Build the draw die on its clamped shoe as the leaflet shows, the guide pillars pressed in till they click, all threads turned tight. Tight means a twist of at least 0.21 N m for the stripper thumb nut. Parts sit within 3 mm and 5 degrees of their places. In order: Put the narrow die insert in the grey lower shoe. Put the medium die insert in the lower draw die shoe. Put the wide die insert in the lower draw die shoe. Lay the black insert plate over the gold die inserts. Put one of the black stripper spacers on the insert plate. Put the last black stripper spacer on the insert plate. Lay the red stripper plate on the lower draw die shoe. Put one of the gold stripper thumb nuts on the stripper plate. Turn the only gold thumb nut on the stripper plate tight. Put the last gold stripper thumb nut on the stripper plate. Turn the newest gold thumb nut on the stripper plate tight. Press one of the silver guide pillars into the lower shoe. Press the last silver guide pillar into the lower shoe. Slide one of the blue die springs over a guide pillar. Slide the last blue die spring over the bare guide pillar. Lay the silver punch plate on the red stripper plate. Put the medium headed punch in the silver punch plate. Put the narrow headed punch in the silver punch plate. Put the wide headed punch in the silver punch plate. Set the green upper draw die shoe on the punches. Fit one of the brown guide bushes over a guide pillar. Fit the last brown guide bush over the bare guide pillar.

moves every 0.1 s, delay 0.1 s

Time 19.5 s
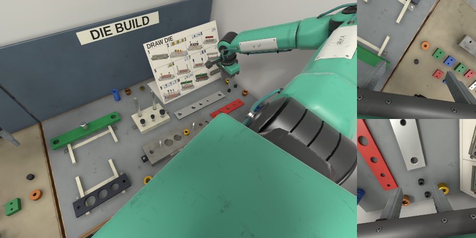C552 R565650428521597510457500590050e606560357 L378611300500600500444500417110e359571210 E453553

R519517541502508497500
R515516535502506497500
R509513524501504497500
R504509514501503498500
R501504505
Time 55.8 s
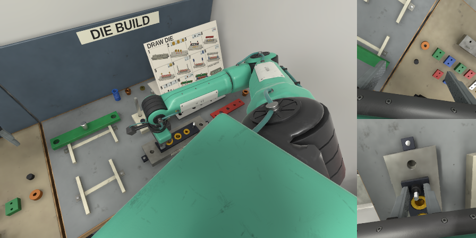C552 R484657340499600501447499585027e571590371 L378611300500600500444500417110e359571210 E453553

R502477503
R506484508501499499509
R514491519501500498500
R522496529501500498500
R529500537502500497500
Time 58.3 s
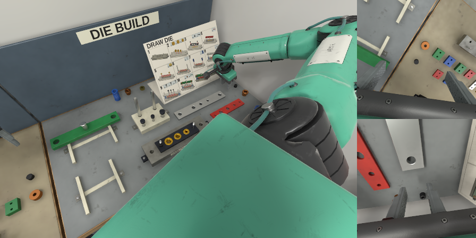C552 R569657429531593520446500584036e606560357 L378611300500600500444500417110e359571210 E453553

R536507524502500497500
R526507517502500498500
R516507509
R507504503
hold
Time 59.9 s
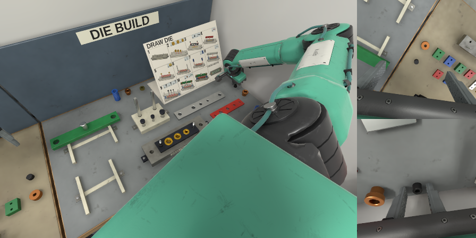C552 R583669439535591522446500584036e601565360 L378611300500600500444500417110e359571210 E453553

hold
hold
R500498499500500500464
hold
hold
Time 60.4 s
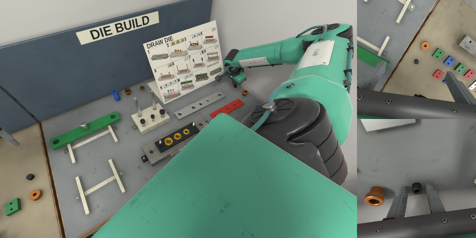C552 R583669439535591522446500584017e601566360 L378611300500600500444500417110e359571210 E453553

R500499498
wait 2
R499496498
R499490497
R495486492
R488485483
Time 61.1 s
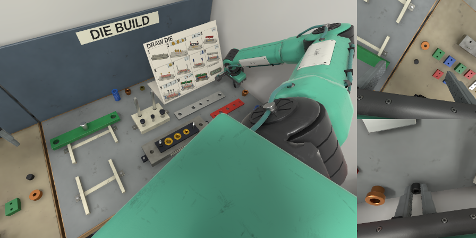C552 R583667438535591522446500584016e603564359 L378611300500600500444500417110e359571209 E453553

R478486473
R471485465
R467485460
R467485458
R466486458
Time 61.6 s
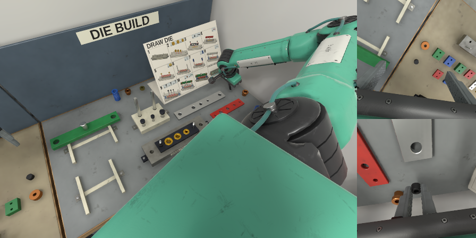C552 R569660422535591523446500584016e607558356 L378611300500600500444500417110e359571210 E453553

R466487458
R466487458
R466487458
R466488458
R466489458500500500500
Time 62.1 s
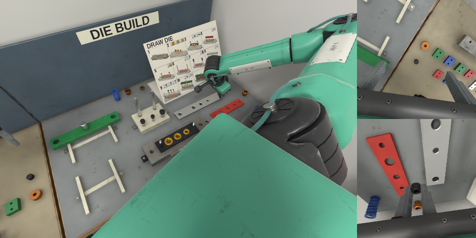C552 R551654400535591522446500584016e607559357 L378611300500600500444500417110e359571210 E453553

R466489458
R466489457
R465490457
R465491458
R467492459e475521515
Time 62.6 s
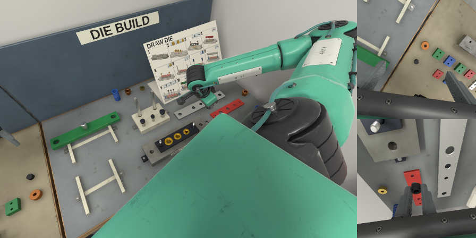C552 R532648378534591523446499584016e599567362 L378611301500600500444500417110e359571210 E453553

R469494461
R475497469
R483502478
R491503487
hold
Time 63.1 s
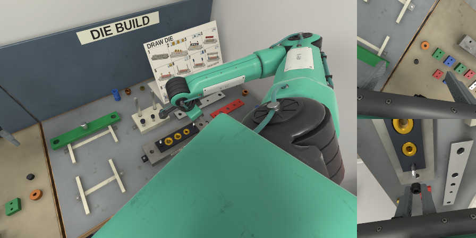C552 R519648363534591522446500584016e589576367 L378611301500600500444500417110e359571210 E453553

hold
hold
R500499499
R500500500501500500500
R500502501
R501504501501500500500
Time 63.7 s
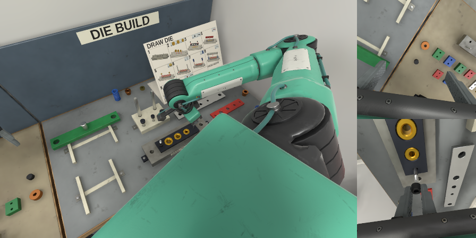C552 R519648362534591523446499584016e588576367 L378611301500600500444500417110e359571210 E453553

R500505500
R500504499
R500504498
R500504498
R500504499
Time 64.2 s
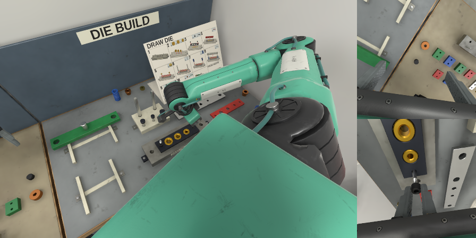C552 R519651363535591523446499584016e588577367 L378611301500600500444500417110e359571210 E453553

R500504499
R500505499
R500505499
R500504499
R500504499
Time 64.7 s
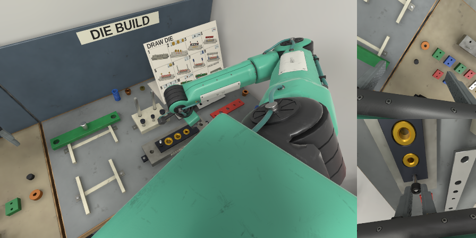C552 R519654363534591523446499584016e587579367 L378611301500600500444500417110e359571210 E453553

R500504498
R500504499
R501504499
R501504499
R500504499
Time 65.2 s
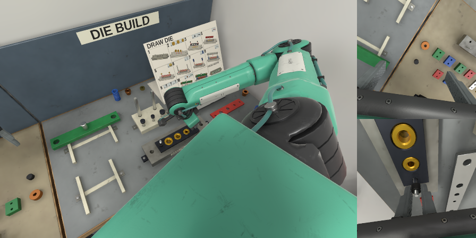C552 R519657363534591523446499584016e587580367 L378611301500600500444500417110e359571210 E453553

R500504499
R500505499
R500505499
R500504499
R500503499
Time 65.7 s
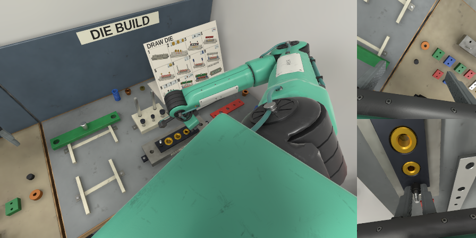C552 R519660363535591523446499584016e586581367 L378611301500600500444500417110e359571210 E453553

hold
hold
hold
R500500499500500500511
R500497499
R500491499
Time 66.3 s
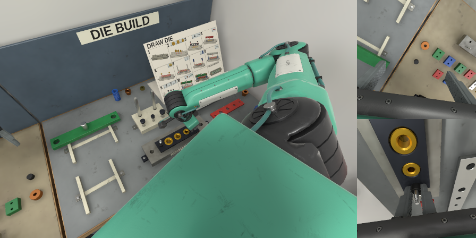C552 R519660363535591523446499584027e586581367 L378611301500600500444500417110e359571210 E453553

R501483498
R501477498
R501473499
R502476501500500501500
R505483503499500501535
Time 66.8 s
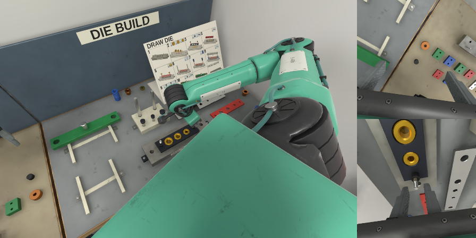C552 R519650363534591523446499584027e589576367 L378611301500600500444500417110e359571210 E453553

R514491509498500502500
R522498515497500504500
R531505521496500506500
R536508525495500508500
R538510526495500509500
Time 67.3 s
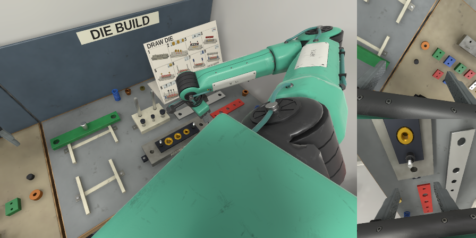C552 R530648371528594518446500584062e604562359 L378611300500600500444500417110e359571210 E453553

R537511527494500509500
R537512527494500509500
R537512527494500510500
R537513526494500510500e512485486
R536514525495500509500
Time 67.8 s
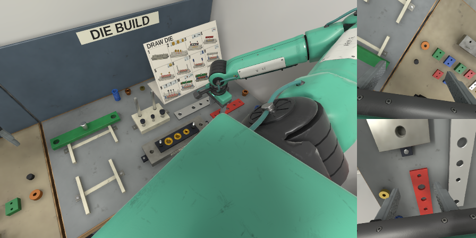C552 R550655386511599507446500584062e614548349 L378611301500600500444500417110e359571210 E453553

R531514523496500507500
R527514518496500505500
R517513512498500504500
R510510506499500502500
R504504501
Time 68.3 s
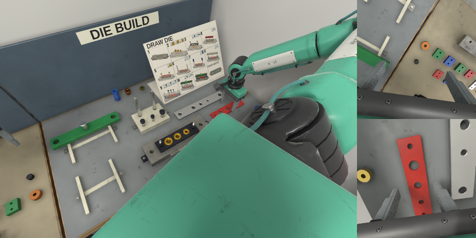C552 R563663396500600500446500584062e615547348 L378611301500600500444500417110e359571210 E453553

R501500499
hold
hold
R500503498
R500508498
R500511499500499501500
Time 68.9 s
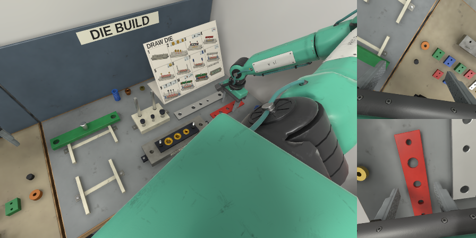C552 R564665397500600500446500584062e614548349 L378611301500600500444500417110e359571210 E453553

R500512499
R500511498
R500508498
hold
hold
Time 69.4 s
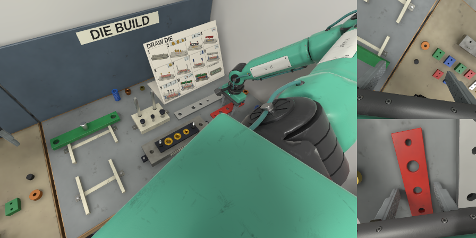C552 R564671397499600500445500584062e612551351 L378611300500600500444500417110e359571210 E453553

R500498499501500500460
R500499499500500500460
R500499499500500499460
R500499498500500499490
R500498499500500500490
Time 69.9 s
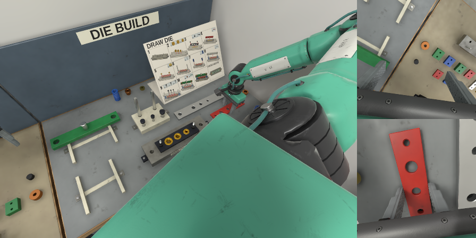C552 R564671397500600500445500584044e613551351 L378611300500600500444500417110e359571210 E453553

R500493498500500500490
R499486498
R493479494
R486475488
R477470482
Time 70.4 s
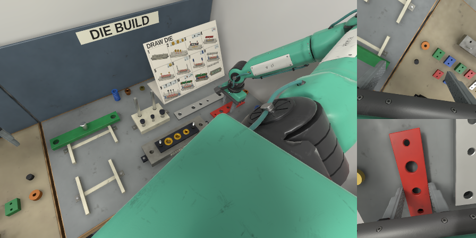C552 R562665395500600500445500584044e614547348 L378611300500600500444500417110e359571209 E453553

R469469476
R464471473
R462473472
R461476471
R461479470
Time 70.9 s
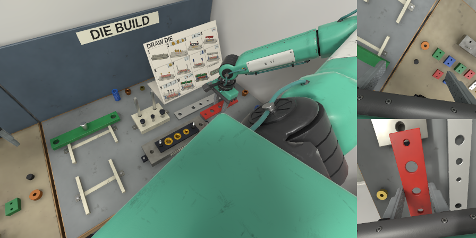C552 R545651383500600501445500584044e615546348 L378611300500600500444500417110e359571210 E453553

R460482469
R459484469
R458488469
R458491468
R458495468
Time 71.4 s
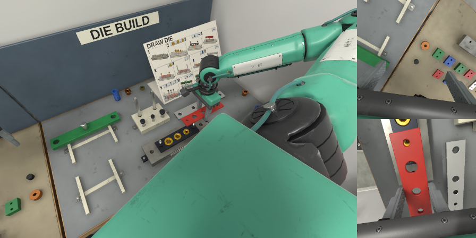C552 R523644367500600500446500584044e607557356 L378611300500600500444500417110e359571210 E453553

R459499469
R461504470e465534522
R466508473e466530519
R477509482e472521513
R488508489
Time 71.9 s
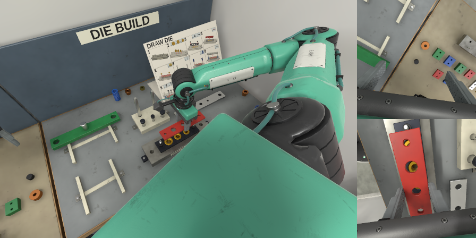C552 R503647352500600500445500584044e592573366 L378611300500600500444500417110e359571210 E453553

R495504495
R499500497
hold
hold
R500498499501501500500
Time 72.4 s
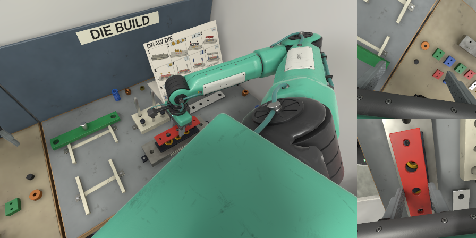C552 R501649350500600500445500584044e590574366 L378611300500600500444500417110e359571210 E453553

R500499499
R500501499
R500503499
R500503499
R500503499
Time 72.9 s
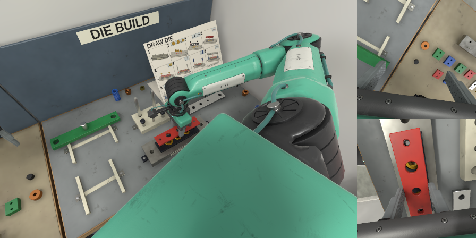C552 R501651351500600501446499584044e590575366 L378611300500600500444500417110e359571210 E453553

R500502498
R500502498
R500503498
R500503499
R500503499
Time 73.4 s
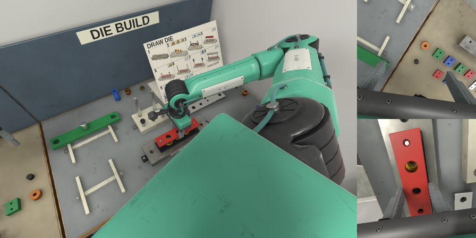C552 R501654351500600501446499584044e589576366 L378611300500600500444500417110e359571210 E453553

R500503499
R500503498
R500502498
R500502498
R500503498
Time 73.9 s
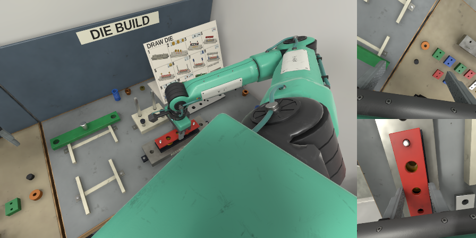C552 R501657351500600501446499584044e589577366 L378611300500600500444500417110e359571210 E453553

R500502498
R500500498
hold
hold
R500500498501500500510
R500498498501500500509
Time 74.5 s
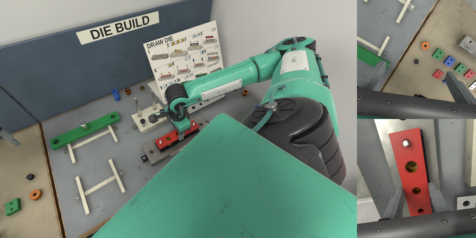C552 R500658351499600501446499584045e589577366 L378611300500600500444500417110e359571210 E453553

R500491499
R501482500
R506478503
R513479507500500500493
R525485514
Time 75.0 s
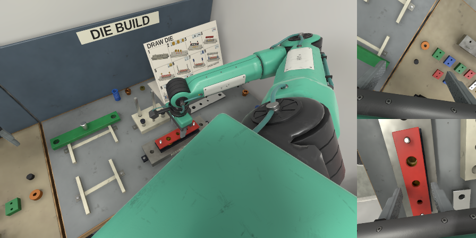C552 R503650353499600501446498584046e593573365 L378611301500600500444500417110e359571210 E453553

R537492520
R546498523
R549502522499501500500
R551506518
R551508515
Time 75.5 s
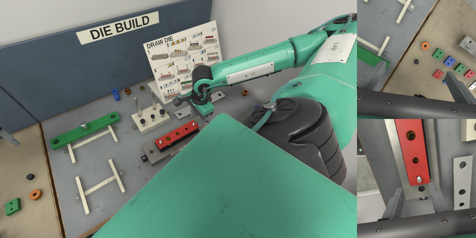C552 R526649364499600500446499584046e610554354 L378611301500600500444500417110e359571210 E453553

R552509512
R553510510
R553511506e514476479
R553512503500500499500
R549513500
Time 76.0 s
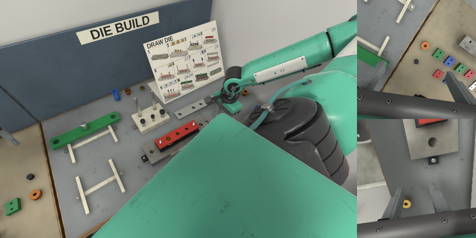C552 R554656369500600500446499584046e618539342 L378611301500600500444500417110e359571210 E453553

R544514498
R531513497
R518510497
R508505498
R502501498
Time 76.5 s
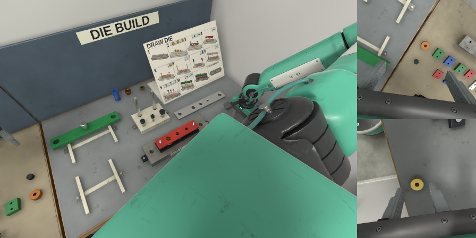C552 R569662369500600500446500584046e619534339 L378611301500600500444500417110e359571210 E453553

hold
hold
R500504499
R500510499
R500515499
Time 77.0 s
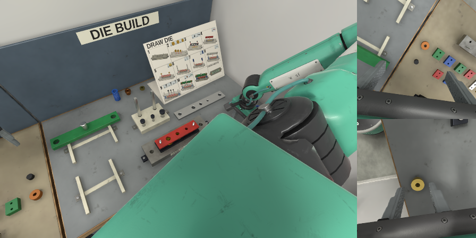C552 R569664369500600500446500584046e619536341 L378611301500600500444500417110e359571210 E453553

R500516500500500501500
R500513499
R500509498
hold
R500500499500500500460
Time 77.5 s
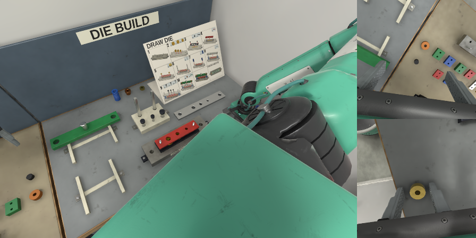C552 R569671369500600500446500584046e617540344 L378611301500600500444500417110e359571210 E453553

R500499499500500500460
R500499499500500500460
R500499498500500500474
R499498499
R499493499500499500500
R497487498500496500500
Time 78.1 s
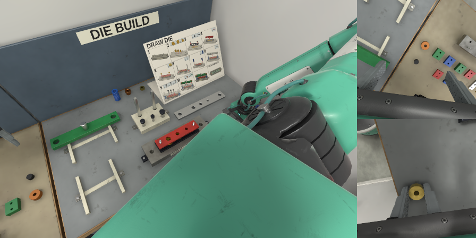C552 R569670369500600500446500584026e617540344 L378611301500600500444500417110e359571210 E453553

R491484497500491500500
R483484496500485500500
R474483495500478500500
R468482495501472500500
R465482494501468500500
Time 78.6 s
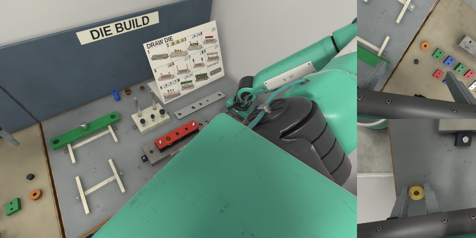C552 R560662368500600500425500567026e617539344 L378611301500600500444500417110e359571210 E453553

R464482494500466500500e496514508
R463482494500466500500e496517509
R463483494500465501500
R464485493500465500500
R463485494500465500500
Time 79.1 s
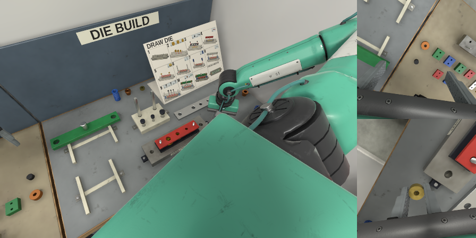C552 R541654365500600500400500509026e614546348 L378611301500600500444500417110e359571210 E453553

R462486494500467501500
R463487494500469501500
R467490494501474500500
R473494494501480500500
R482499496500486500500
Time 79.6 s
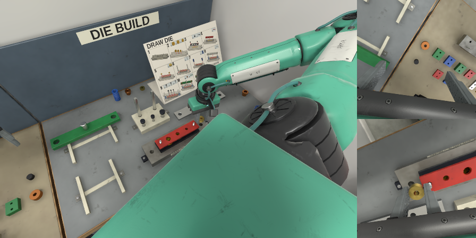C552 R522648362500600501410500456026e607558356 L378611301500600500444500417110e359571210 E453553

R490502497500492500500
R496502498500496501500
hold
R500499498500500500500
hold
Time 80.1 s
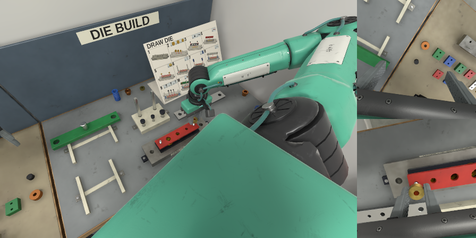C552 R518649362499600501416500446026e605560358 L378611301500600500444500417110e359571210 E453553

hold
R500499499
R500501500501500500500
R500503501
R500504500
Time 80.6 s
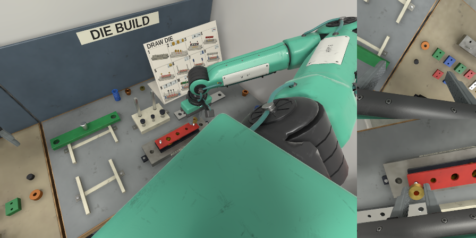C552 R518650362500600501416500446026e605561358 L378611301500600500444500417110e359571210 E453553

R500505499
R500505499
R500504499
R500504499
R500505499
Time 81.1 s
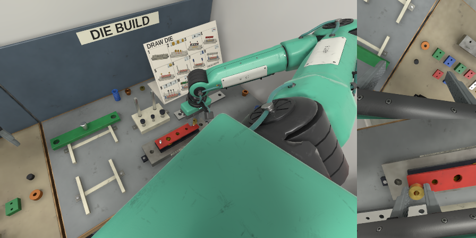C552 R518653362500600501416500446026e604562359 L378611301500600500444500417110e359571210 E453553

R500505499
R500504499
hold
R499501499501500500500
hold
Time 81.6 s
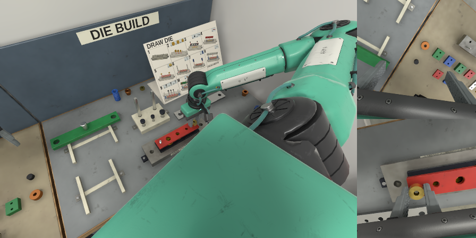C552 R518654363500600501416501446026e603563359 L378611301500600500444500417110e359571210 E453553

hold
R499501499500523500500
R499501499500545500500
R500501499501555500500
R500501499501556500500
R500501498500556500500
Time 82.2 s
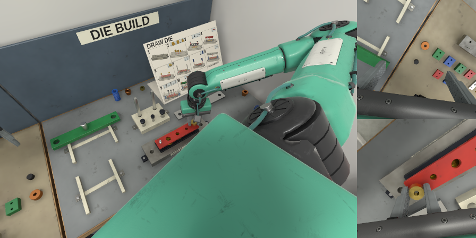C552 R518654363500600501400500505026e603563359 L378611301500600500444500417110e359571210 E453553

R500501498500556501500
R500501498501556501500
R500501498500556500500
R500501498500556500500
R500501498501556501500
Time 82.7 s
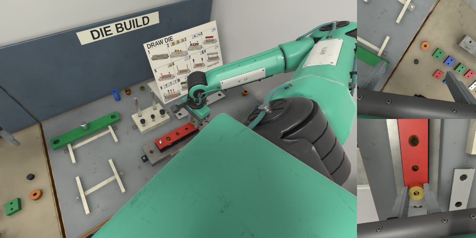C552 R518654362501600501452499588026e603564359 L378611301500600500444500417110e359571210 E453553

R500501498500556501500
R500501498500556500500
R500501498500556500500
R500501498500556501500
R500501498500556500500
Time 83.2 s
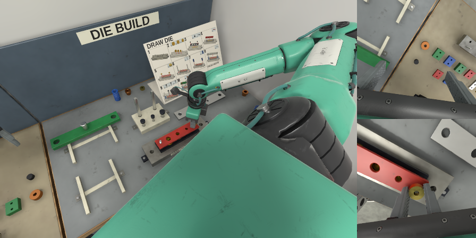C552 R518654362500600501549499587026e604564359 L378611301500600500444500417110e359571210 E453553

R500501497500556500500
R499501497500556500500
R499501497500556500500
R499501497500556501500
R499501497500556501500
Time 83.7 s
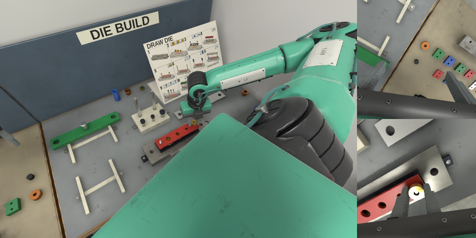C552 R518654362500600501600500503026e604564359 L378611301500600500444500417110e359571210 E453553

R499501498500556500500
R499501498500556500500
R499501498501556501500
R499501498501553501512
R499501498500534501500e497501502
